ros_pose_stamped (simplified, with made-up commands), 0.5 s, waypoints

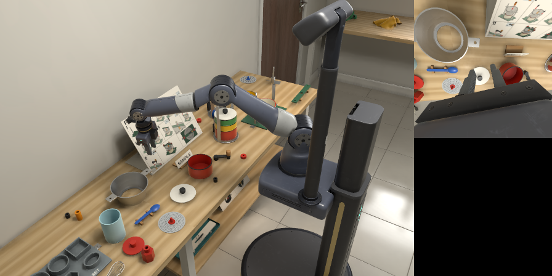R 613 305 222, 5 -15 -99, 33 -93 16, 35. Base. Camera -359 1170 1182, 49 -64 -59, -82 -58 -5
pose: {position: {x: 0.6125, y: 0.3054, z: 0.2219}, orientation: {x: 0.983, y: 0.167, z: 0.010, w: 0.078}}
gripper: {position: 0.0354}
base: {forward: 0.0000, left: 0.0000, turn_left: 0.000}

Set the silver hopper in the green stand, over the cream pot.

pose: {position: {x: 0.6081, y: 0.3312, z: 0.1982}, orientation: {x: 0.815, y: 0.567, z: 0.065, w: 0.100}}
base: {forward: 0.0001, left: 0.0001, turn_left: 0.000}
